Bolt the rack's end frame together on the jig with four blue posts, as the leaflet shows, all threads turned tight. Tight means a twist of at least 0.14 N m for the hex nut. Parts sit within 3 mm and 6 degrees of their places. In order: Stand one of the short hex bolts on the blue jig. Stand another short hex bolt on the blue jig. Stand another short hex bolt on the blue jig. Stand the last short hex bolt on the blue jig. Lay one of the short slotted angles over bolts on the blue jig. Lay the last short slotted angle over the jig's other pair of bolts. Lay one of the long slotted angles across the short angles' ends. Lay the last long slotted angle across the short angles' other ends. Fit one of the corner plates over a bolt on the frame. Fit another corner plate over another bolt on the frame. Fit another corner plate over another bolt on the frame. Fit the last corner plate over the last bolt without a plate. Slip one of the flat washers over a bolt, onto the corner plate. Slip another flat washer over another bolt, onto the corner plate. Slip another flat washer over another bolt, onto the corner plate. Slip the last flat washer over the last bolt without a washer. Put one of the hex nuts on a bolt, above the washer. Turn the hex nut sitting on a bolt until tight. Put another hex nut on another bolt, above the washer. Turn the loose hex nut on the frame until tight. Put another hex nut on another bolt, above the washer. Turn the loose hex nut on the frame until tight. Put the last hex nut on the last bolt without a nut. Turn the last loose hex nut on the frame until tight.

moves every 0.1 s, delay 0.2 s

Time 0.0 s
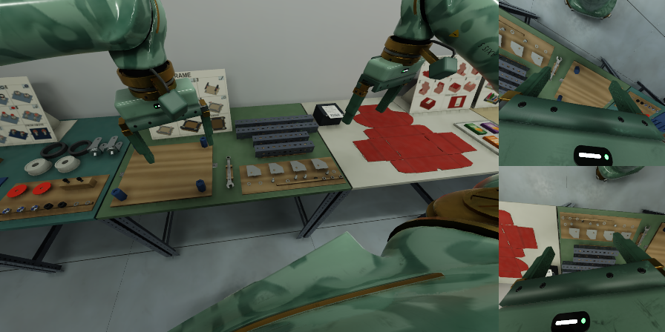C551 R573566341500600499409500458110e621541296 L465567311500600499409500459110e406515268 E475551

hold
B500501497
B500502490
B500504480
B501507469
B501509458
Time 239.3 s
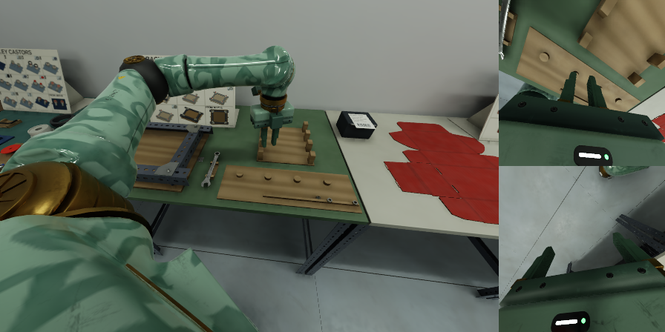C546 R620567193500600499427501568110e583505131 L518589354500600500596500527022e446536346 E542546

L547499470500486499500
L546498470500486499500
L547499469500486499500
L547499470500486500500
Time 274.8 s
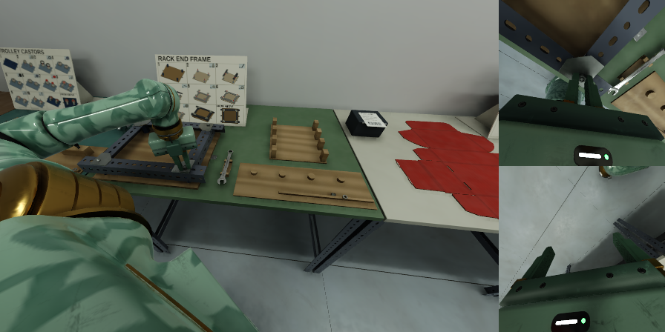C546 R620567193500600499427500568110e583505131 L449600341500600500598500521012e385553307 E542546

L499500501501557501500e502510500
L499500501501557501500
L500500501501558500500e503511500
L500501501500554500500
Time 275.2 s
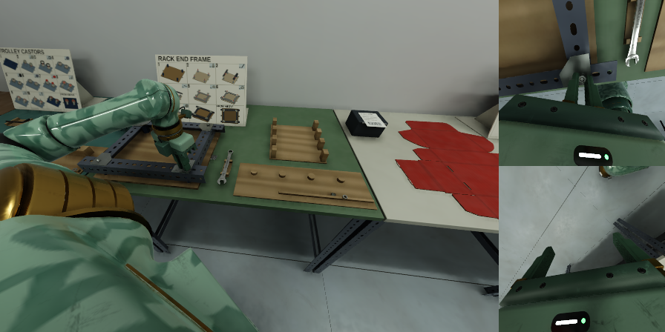C546 R620567193500600499427500568110e583506131 L449600341500600500581500442012e386557307 E542546

L500500501500534500500
L500500501500513500500
hold
hold
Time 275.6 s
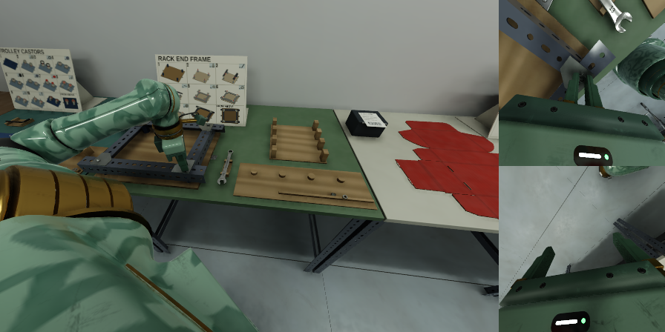C546 R620567193500600499427500568110e583505131 L449600341500600500533500405012e386559307 E542546

L500500500501488500511e500502499
L500500500501474499500
L500499500500459499500e498495499
L500499500500449500500
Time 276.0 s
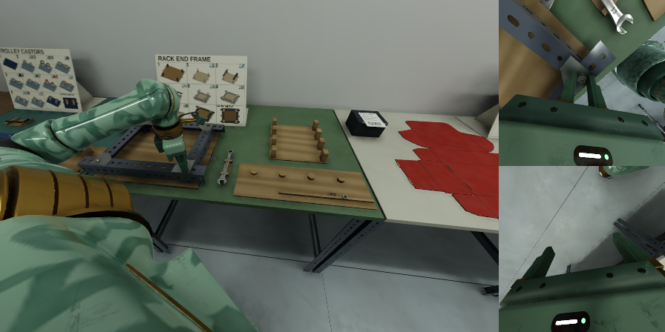C546 R620567193500600499427500568110e583505131 L449600341500600500542500409023e386560307 E542546

L500499500500443500500e499492501
L500500500500442500500
L499500500500442499500
L499500500500442500500e497492499
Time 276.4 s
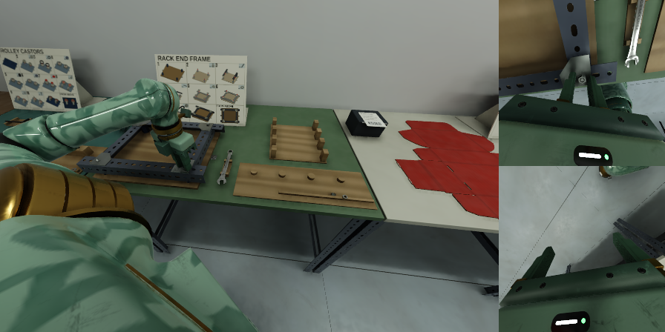C546 R619566193500600499427500568110e583505131 L449600341500600500592500461023e385556307 E542546

L500499500500442500500
L500499500500443500500e500495501
L500499499500442499500
L500499499500442499500
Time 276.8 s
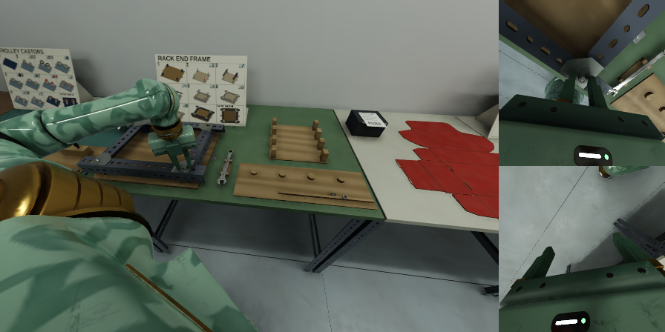C546 R619567193500600499427500568110e583505131 L449600341500600500590500543023e385553307 E542546

L500500500499443500500e500493501
L500500500499443500500
L500500500500442499500e499496499
L499500500500442500500
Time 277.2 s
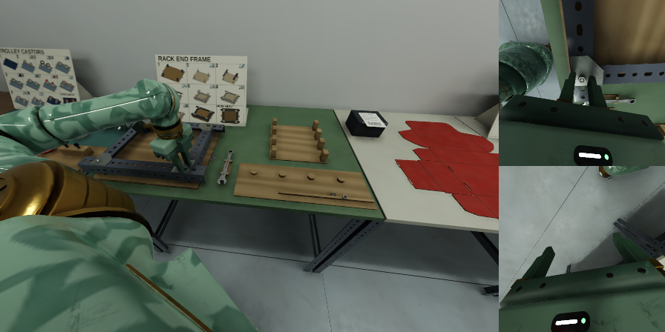C546 R620567193500600499427500568110e583505131 L449600341500600500530500596023e385550307 E542546

L499499500500443500500
L500499500500442499500e500495500
L500499499500442499500
L500500500500442499500e500496500
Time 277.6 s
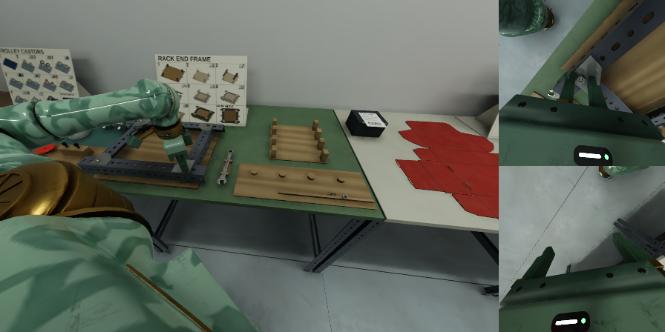C546 R620567193500600499427500568110e583505131 L449600341500600500449500586023e384547307 E542546

L500500500500442500500
L500499500500442500500e499496500
L500499499500443499500
L499500500500443499500
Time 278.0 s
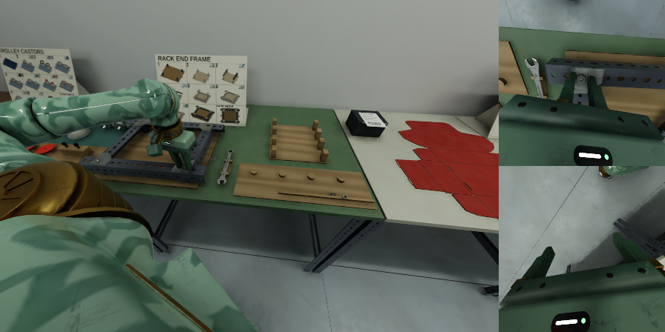C546 R619567193500600499427500568110e583505131 L449600341500600500402500519023e384545307 E542546

L499500500500442499500e499496499
L500500500500446499500
L500499500500466499500
L500500499500487500500
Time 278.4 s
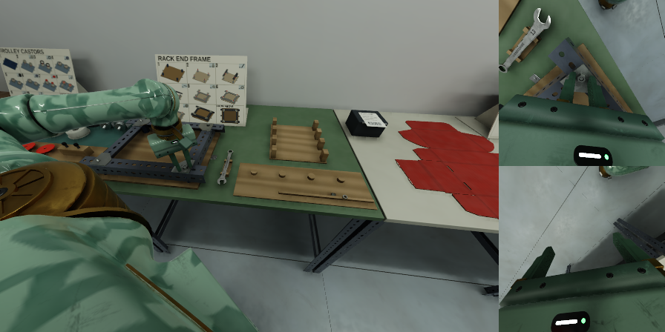C546 R620567193500600499427500568110e583506131 L449600341500600500420500440023e384543307 E542546

hold
L500499500
L500499500500502500483
L500500500500512500500
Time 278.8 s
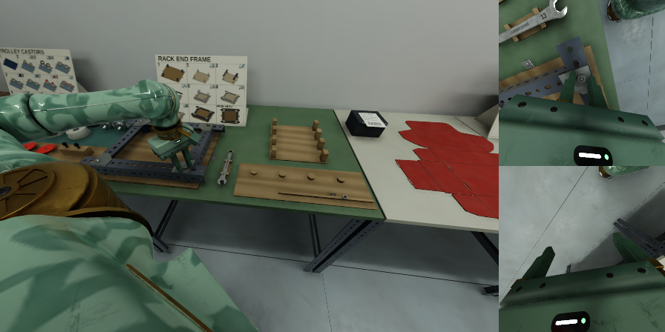C546 R620567193500600499427500568110e583506131 L449600341500600500434500425023e384542307 E542546

L500500500500524500500e499504499
L500500500500539500500
L500500499500551500500e501506500
L499500499500557501500
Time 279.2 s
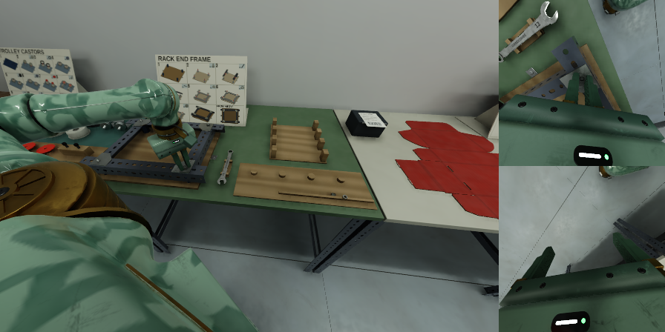C546 R619567193500600499427500568110e583505131 L449600341500600500418500442012e384542307 E542546

L499500499500557501500e500506500
L499500499500557501500
L499500499500557501500e501506501
L499500499500557501500
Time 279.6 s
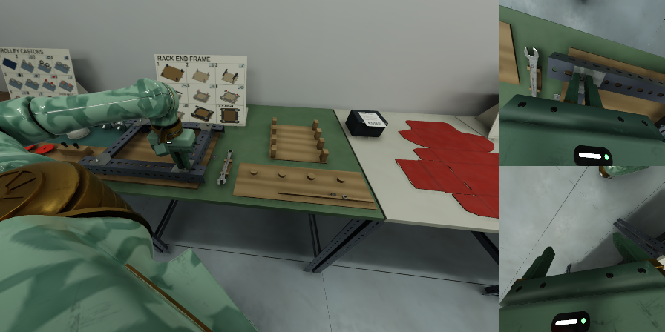C546 R619566193500600499427500568110e583505131 L449600341500600501402500519012e384544307 E542546

L498500499500557501500e499506499
L498500499500557501500
L498500500500558501500e502507502
L498500500500557502500
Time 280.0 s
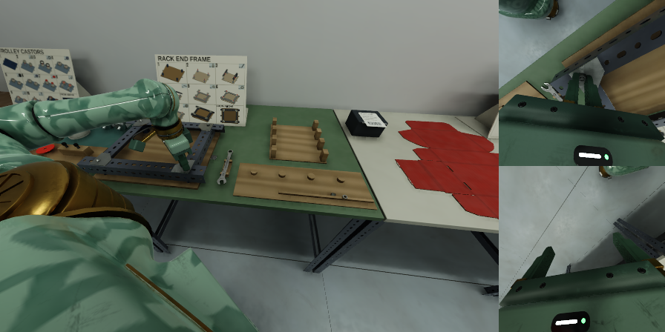C546 R619567193500600499427500568110e583505131 L449600341501600500448500585012e384547307 E542546

L498501500501557501500e500507501
L498501500501557501500
Re500499500 L497501501501557501500e500508499
L498501501501558501500
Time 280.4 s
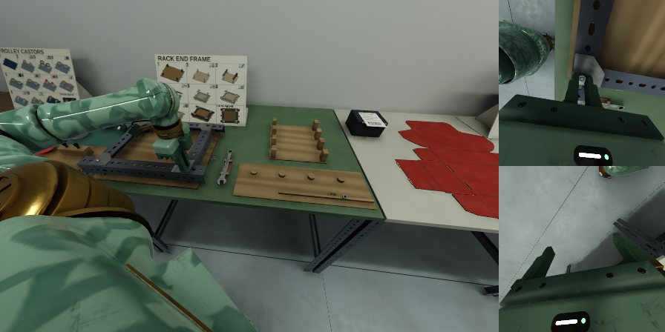C546 R619567193500600499427500568110e583505131 L449600341501600500527500596012e384549307 E542546

L498501501501557501500e502509500
L498501501501557501500
L498501501501557501500
L498501502501557500500e501507499
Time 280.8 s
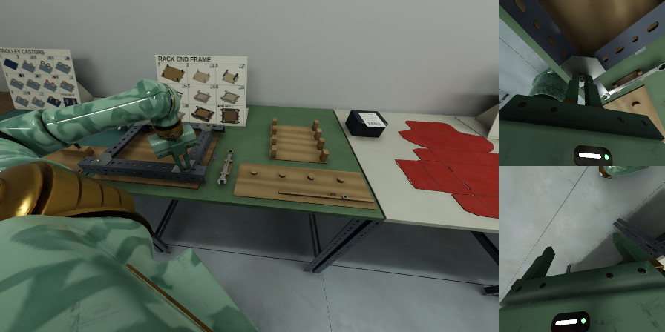C546 R620567193500600499427500568110e583505132 L449600341500600500590500544012e385552307 E542546

L499501502501557500500e500511498
L499501502501557500500
L499501501501557500500e502511499
L500501501501557500500
